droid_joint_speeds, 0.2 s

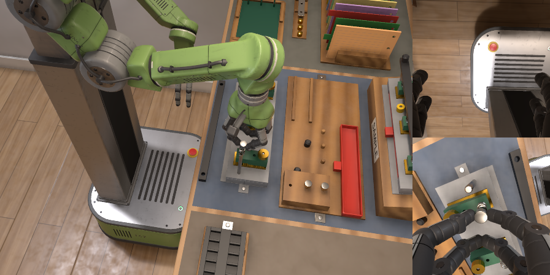R joints 5 -42 62 91 122 145 -43, 357 -220 921, 0 0 -100, -94 34 0, 10, tips 18 -13 146, 18 13 146, -18 6 145, -18 -4 145. L joints -22 -31 -10 93 164 61 -85, 126 179 603, 0 0 -100, 0 -100 0, 126, tips 18 74 147, 18 -74 147, -18 -74 147, -18 74 147. Torso joints 778. Base. Camera 357 -750 1692, -10 55 -83, 99 17 -1

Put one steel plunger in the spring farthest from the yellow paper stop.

[0.00, 0.05, -0.13, 0.03, 0.08, -0.10, 0.08, 1.00, 0.000, 0.000, 0.000, 0.000, 0.000, 0.000, 0.000, 0.000, 0.000, 0.000, 0.000, 0.000, 0.00, 0.00, 0.00, 0.00, 0.00, 0.00, 0.00, 0.00, 0.000, 0.000, 0.000, 0.000, 0.000, 0.000, 0.000, 0.000, 0.000, 0.000, 0.000, 0.000, 0.000, 0.000, 0.000, 0.00]
